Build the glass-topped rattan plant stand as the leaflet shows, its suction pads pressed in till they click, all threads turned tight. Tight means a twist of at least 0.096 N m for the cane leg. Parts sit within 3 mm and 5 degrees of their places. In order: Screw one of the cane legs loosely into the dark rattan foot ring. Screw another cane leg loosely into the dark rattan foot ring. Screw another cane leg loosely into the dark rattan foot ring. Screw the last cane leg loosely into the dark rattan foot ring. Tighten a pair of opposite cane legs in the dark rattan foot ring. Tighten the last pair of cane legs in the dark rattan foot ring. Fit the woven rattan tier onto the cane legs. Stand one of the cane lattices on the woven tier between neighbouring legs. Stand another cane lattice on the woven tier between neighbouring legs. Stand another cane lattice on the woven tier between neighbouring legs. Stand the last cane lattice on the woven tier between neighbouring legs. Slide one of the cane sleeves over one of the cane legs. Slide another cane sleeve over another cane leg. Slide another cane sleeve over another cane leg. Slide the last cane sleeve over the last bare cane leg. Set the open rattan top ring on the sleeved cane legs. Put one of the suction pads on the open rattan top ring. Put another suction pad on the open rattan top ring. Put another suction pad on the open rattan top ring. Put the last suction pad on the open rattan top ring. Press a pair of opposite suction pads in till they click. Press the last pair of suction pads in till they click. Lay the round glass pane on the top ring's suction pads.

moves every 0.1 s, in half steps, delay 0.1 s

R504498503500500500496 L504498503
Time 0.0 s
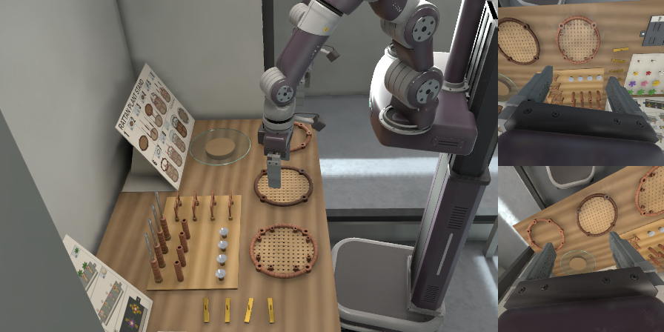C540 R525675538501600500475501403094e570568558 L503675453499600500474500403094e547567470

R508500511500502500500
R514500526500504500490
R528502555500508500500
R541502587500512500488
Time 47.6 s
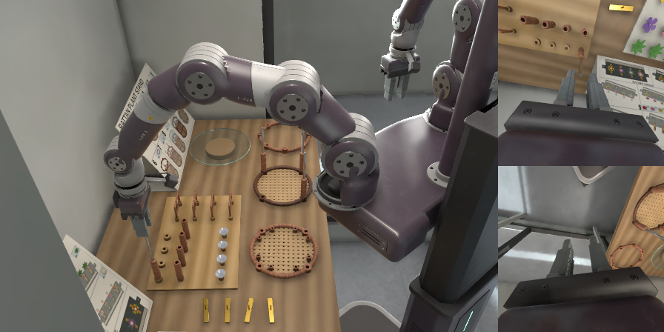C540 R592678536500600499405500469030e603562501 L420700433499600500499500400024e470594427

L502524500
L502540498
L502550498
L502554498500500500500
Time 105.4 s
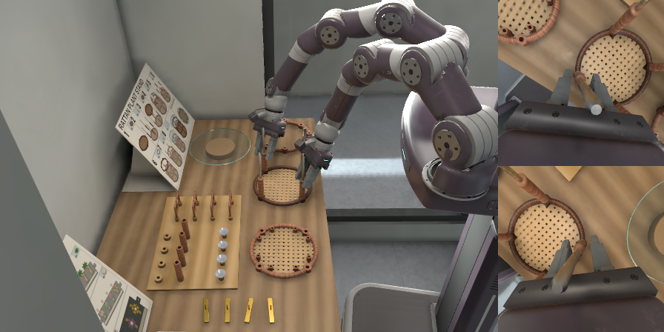C540 R494736542477591467420501559034e546626545 L523734508462591485461499592032e562622485

hold
L502502498
R500500500500504500500 L502502498500506500500
R500500500500512500500 L502502498500514500500
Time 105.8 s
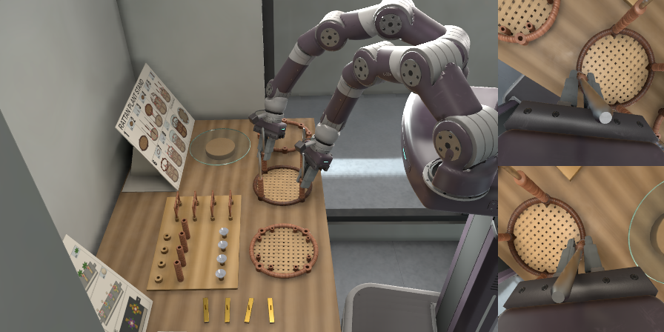C540 R494737542477591467419501559016e546628545 L523735508462591485461499592016e562623485

R500500500500524502500 L502502498500522500500
R500500500500534500500 L502502498500532500500
R500500498500540500500 L500502498500538500500
R500500498500542500500 L500502498500542498500
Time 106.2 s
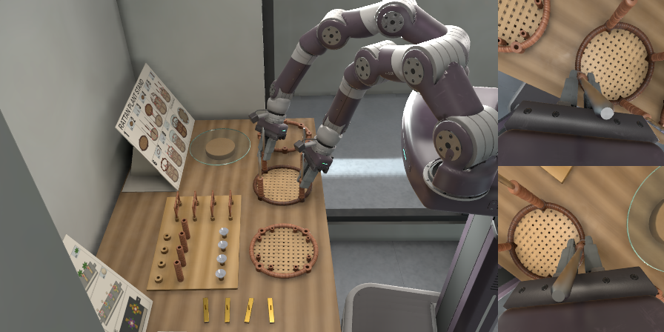C540 R494737542471591471430501572017e547626544 L523735509459591491477499597016e562622484

R501500496500536500500 L502502498500538498500
R501500496500528500500 L502502498500530498500
R503500494500520500500 L502502498500520500500
L502502498500512500500
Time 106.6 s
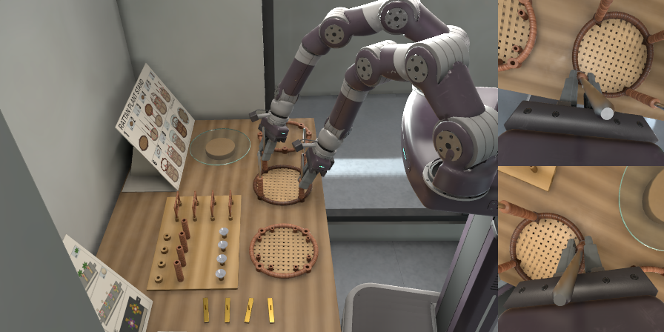C540 R494737542465591479448500586016e548624542 L523735508459591500499499600016e562621481

R503500494
hold
hold
R503500494500500500518 L502502500500504498518
hold
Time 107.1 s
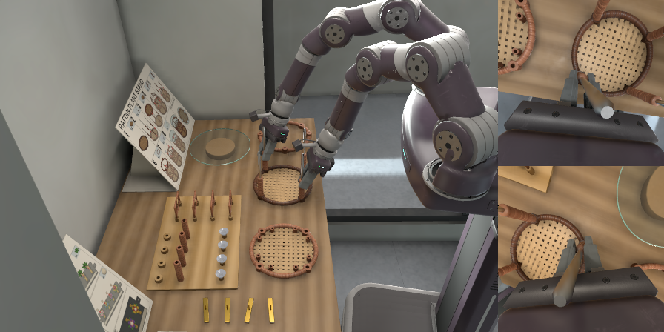C540 R494737543465591480451500587016e548624541 L523735508458591501501499600016e563621480

R501498496
R500496498
R502490498 L503490496
R503478496 L503476496
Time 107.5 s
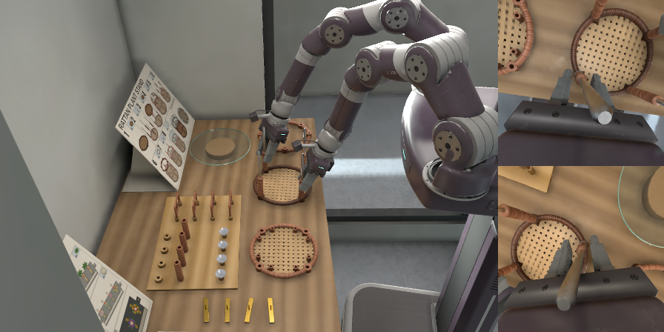C540 R494736542465591480451500587034e548623541 L523735509459591502503499600034e562620480

R503460496 L500460498
R503442496 L501444496
R500430498503500492500 L503432496499500492500
R501424496511500480500 L503424496499498478500
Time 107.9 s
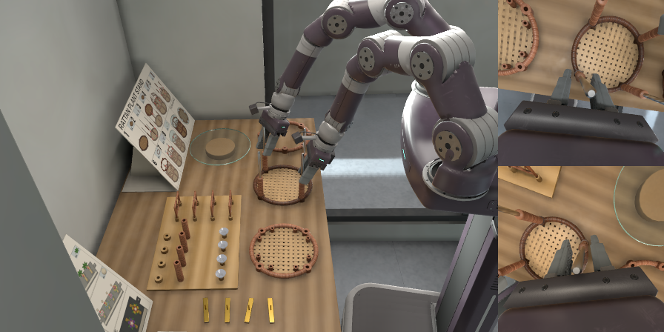C540 R494728542465591480451500587034e549617541 L523726508459591502503499600034e563614479

R501424494517500468500 L501424496497498465500
R501428496520500461500 L499428496499500457500
R502432500522500461500 L502432498501500456500
R504434503521500467500 L504436501500500460500
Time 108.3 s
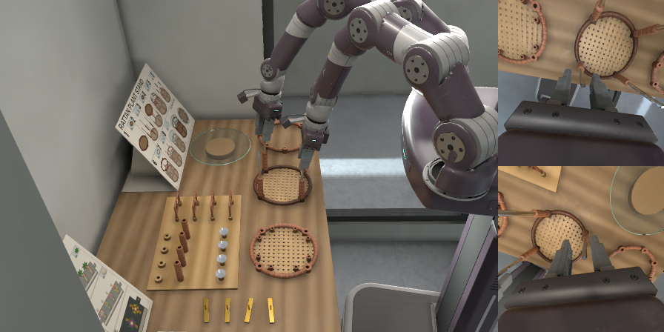C540 R494711542490599492450502587034e544600534 L522709508486599501502500600034e554594477

R504446503518500476500 L506442501501500470500
R504468501510502487500 L506450499
R504482499503500494500 L506454489501488494500
R503476496500498498500 L505450468500470498500
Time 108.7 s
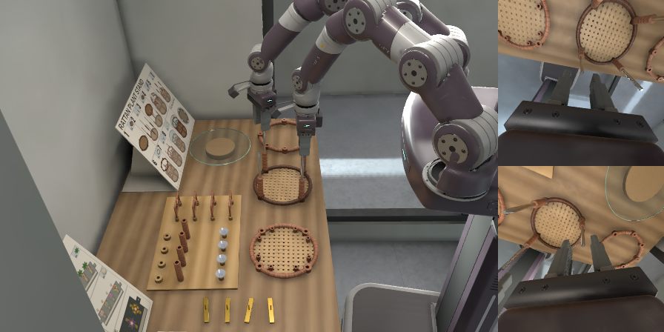C540 R494704542500600500451500587034e544598531 L523700508499600501501499600034e552589474

R506466485500488500500 L506450446500446500500
R514464462500468500500 L511464419500420500500
R525478433500444498503 L514476399500402500500
R531502406500418498500 L515480393498394498500
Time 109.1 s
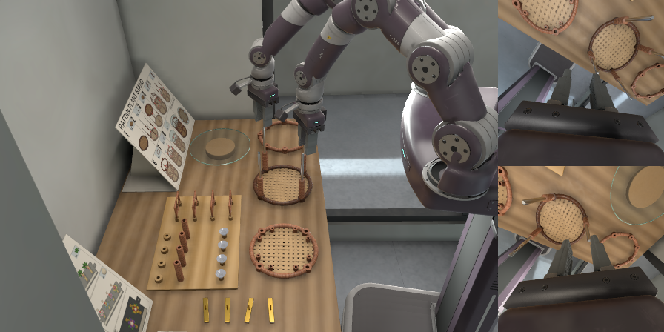C540 R496698537500600500438500578034e546593529 L524692495499600501458498591034e554580466

R538522387500400500500 L515482391498390498497
R541530379500390500500 L515482393498390500500
R544530373500384500505 L515480393498390500500
R546530372500384500500 L515480393498392500500
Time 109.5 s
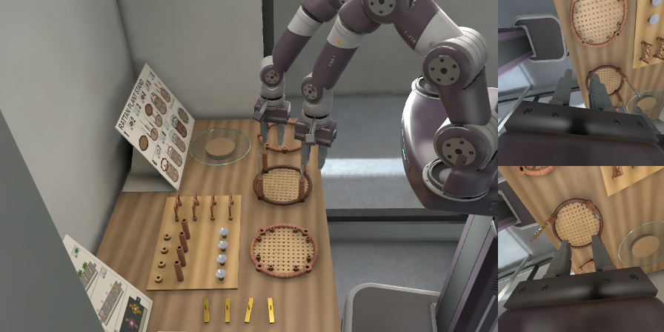C540 R504703511501600501400501507042e548590513 L527687471499600501403499525031e557570449

R546532372498384500500 L515482391498392500500
R544536373498386498500 L515482393498392500500
R540552385498396498503 L515480393498390498500
R533574406498414500500 L515480393498390498500
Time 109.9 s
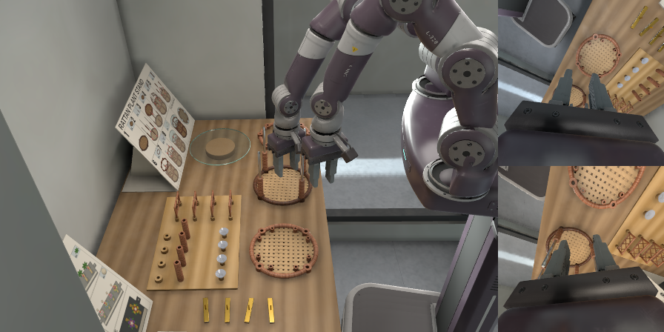C540 R511709488501600501420501440045e549593500 L529684451499600501409499459031e559566439

R525594433498436500500 L515482393498390500500
R514604460498462500500 L514482395496390499500
R509596479498482502500 L513482401496396499500
R505570493498492502500 L512482411496408499500
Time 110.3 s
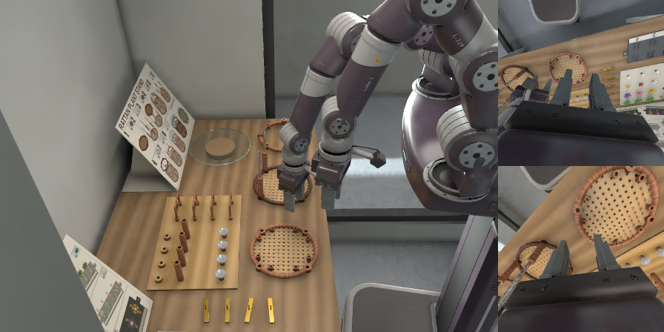C540 R516729476502600501449502414045e546607489 L531680429499600501464501407031e564562427

R504542501498498502500 L511486427498424500500
R502518502 L510490451498448500500
L506494473496470499500
hold
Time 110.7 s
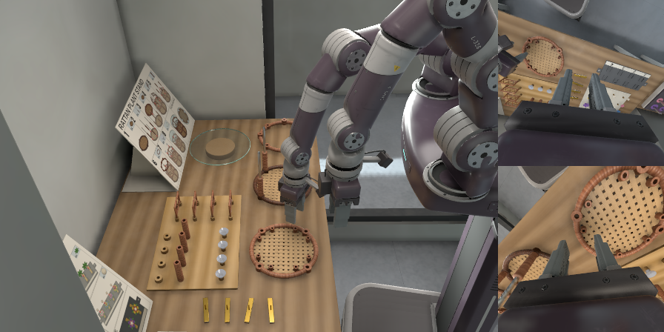C540 R516737475501600501451501413045e544616487 L533678415499600501513501401031e567560420

hold
L502498500500500500500
L502498500
hold
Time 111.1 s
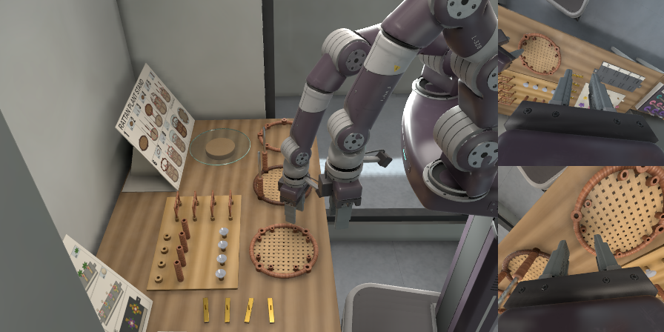C540 R516737475501600500451501413045e544616487 L532678414499600500514500401031e567560419

hold
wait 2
R501500504 L503498507
hold
hold
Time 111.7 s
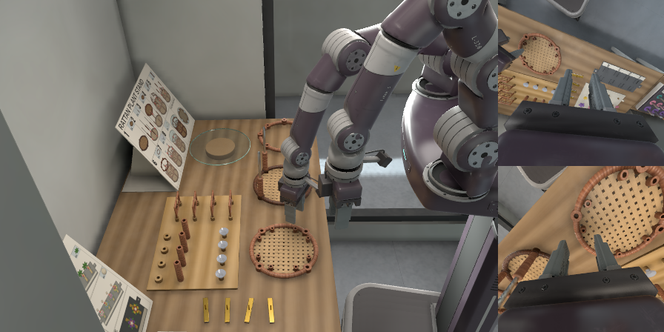C540 R516737476501600500451501413045e544616487 L532678415499600500514500401031e567560420

R502498502
hold
Le512508502
R502510500
R504528503
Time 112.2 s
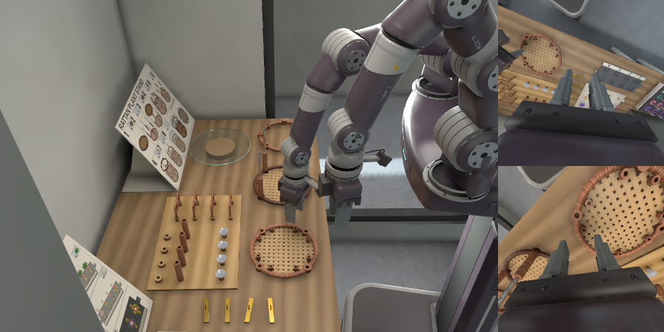C540 R516737476501600500451501413045e544616487 L532678415499600500514500401031e568560420

R502544502 L502496502
R502558502
R502554500
R502540500
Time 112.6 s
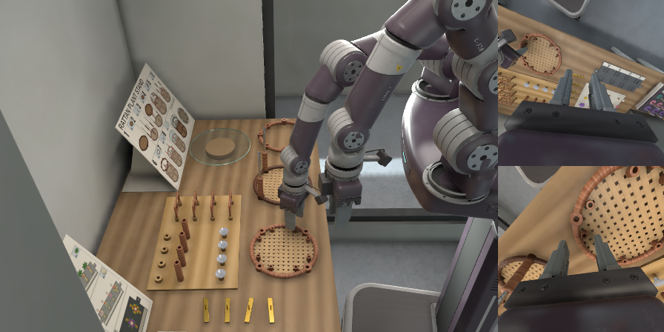C540 R516747476501600501451501413045e542627487 L532678415499600500514500401031e569561420

R502522500
hold
R502500500
hold
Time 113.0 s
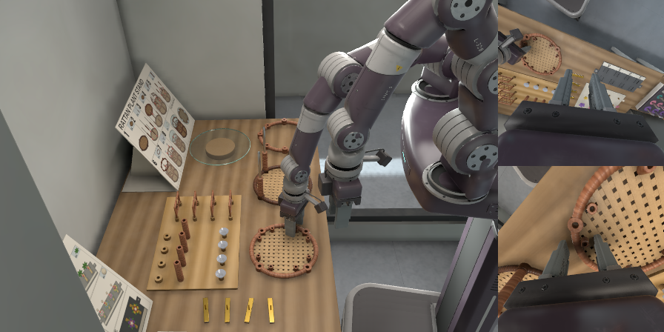C540 R516752476501600500451501413045e542630487 L532678415499600500514500401031e569561420

R502498502500500500460
R502498502500500500460
R502498502500500500463
hold
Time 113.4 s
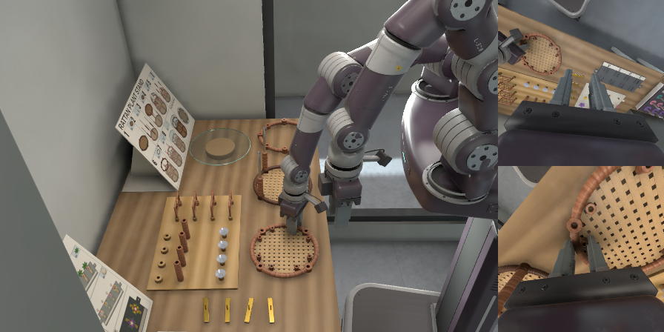C540 R516752476501600501451501413025e542630487 L532678415499600500514500401031e569561420

R502496500
R502486500
R502470500
R502446500
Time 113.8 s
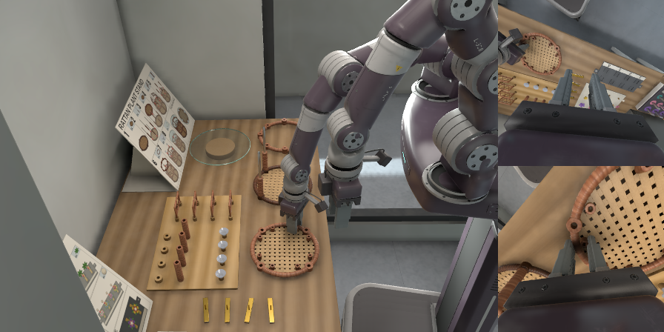C540 R516749476501600501451501413025e542627487 L532678415499600500514500401031e569561420

R502426500
R502408502
R503400505
R502398510
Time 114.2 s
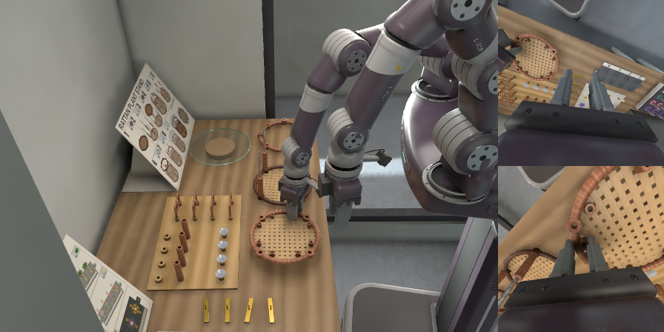C540 R516732476500600500451501413025e545611488 L532678415499600500514500401031e569561420

R503400519
R503404535
R504410553498502500500
R505420572
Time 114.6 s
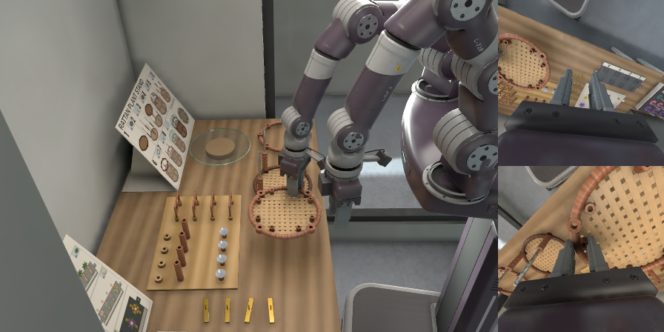C540 R516715481501600500451500413025e549599492 L532678415499600500514500401031e569561420

R505436584500504498500
R505450596502504498500
R504458602502504500500
R506462606502504500500
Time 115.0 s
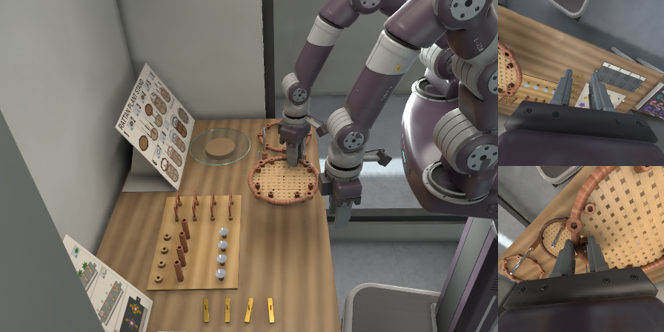C540 R517702498501600499449500414025e554587504 L532678415499600500514500401031e569561420

R506464606
R506466606500504500500
R506468604500504500500
R507474598502504500500
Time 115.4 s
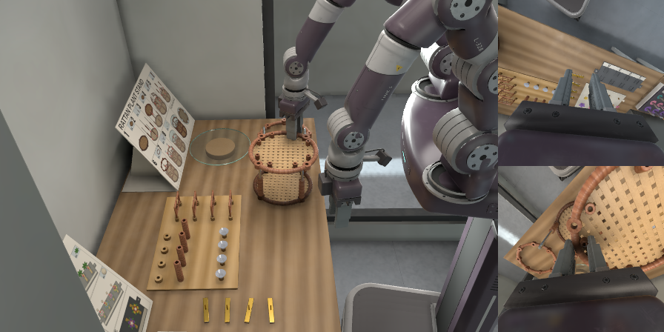C540 R518694522501600499447499415025e559580520 L532678415499600500514500401031e569561420

R505488584502504500500
R505514561
R502532541
R501532520
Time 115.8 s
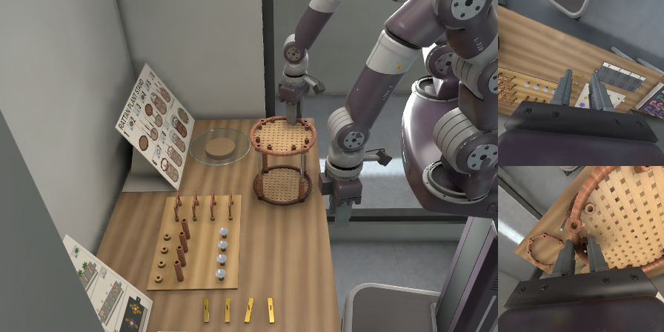C540 R519696535501600499445500416025e558582527 L533678415499600500514500401031e569561420

R501524506
hold
R504502499
hold
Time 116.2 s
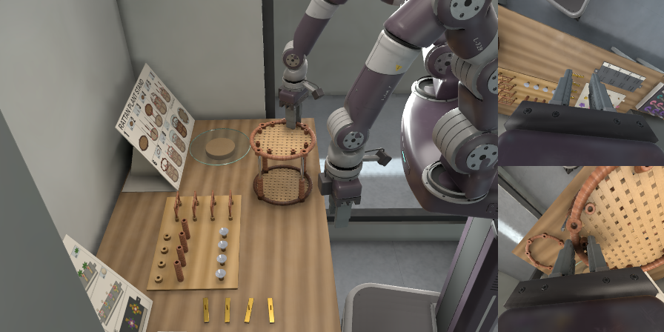C540 R519700536501600500445500416025e557584528 L532678415499600500514500401031e569561420

R502498500
R502498502
R502498510
R503500519500502500500
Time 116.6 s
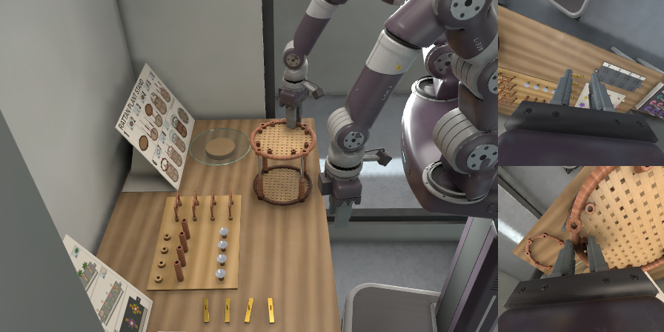C540 R519700537501600500445500416025e557584528 L532678415499600500514500401031e569561420

R503500533500504500500
R504504537500506502500
R506514529
R504522515
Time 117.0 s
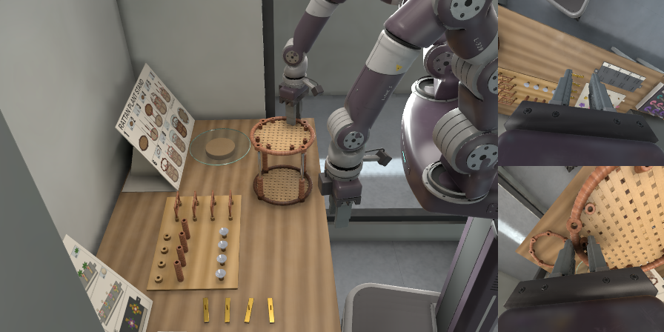C540 R519701543501600499443500418025e557585532 L532678415499600500514500401031e569561420

R503524505
R502522500
R500518498
R502514498500500500500
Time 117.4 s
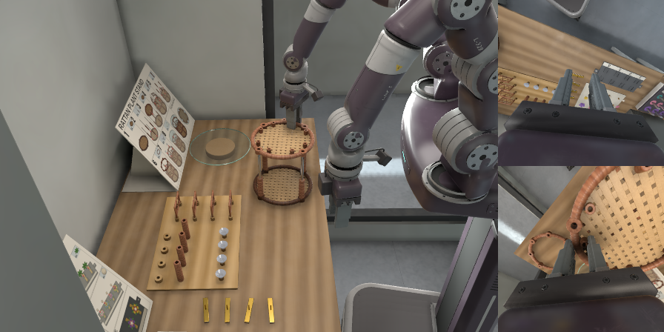C540 R520706544501600500443500418025e555588534 L532678415499600500514500401031e569561420

hold
R502500500
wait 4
R502498498
hold
hold
R502510498 L495508503500506500500
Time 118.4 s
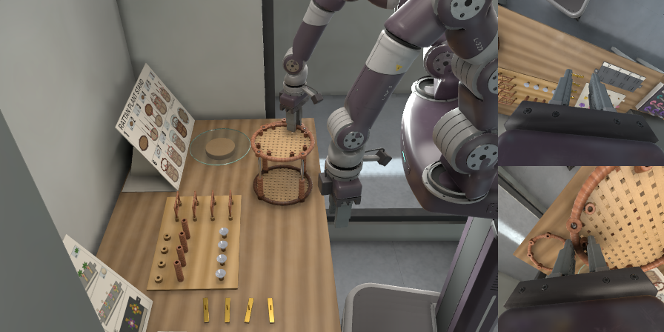C540 R520708544501600500443500418025e554590534 L532678415499600500514500401031e569561420

R502524498 L485522508500514500497
R500540498 L470544513500526500500
R500550500 L454562521500536500500
R500554500 L441580527500546500500
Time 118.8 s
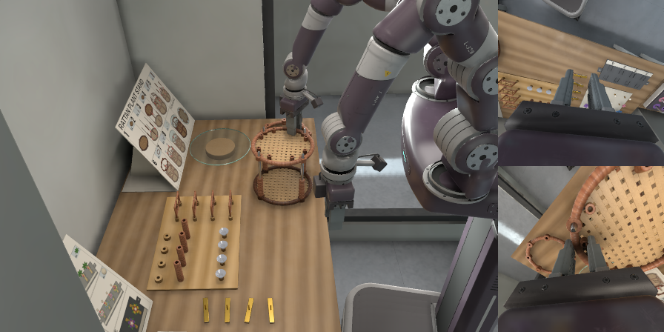C540 R520713544501600500443500418025e551594534 L529682417500600500504500400028e562564420

R500552500 L432590532500554502500
R502548498 L430596534502558502500
R502540498 L428596533502558502497
R502530498 L430596532502556502500
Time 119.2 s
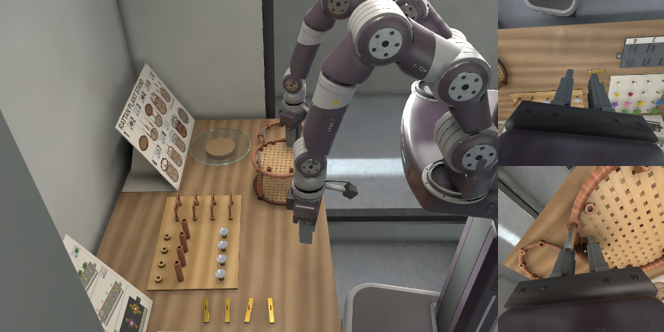C540 R520724544501600500443501418025e547603536 L515701424501600500468500405028e541579423

R502520500 L430594532501556504500
R502510500 L435586530501552504500
R502502500500500500521 L445572526499544504500
L461552518499532504500
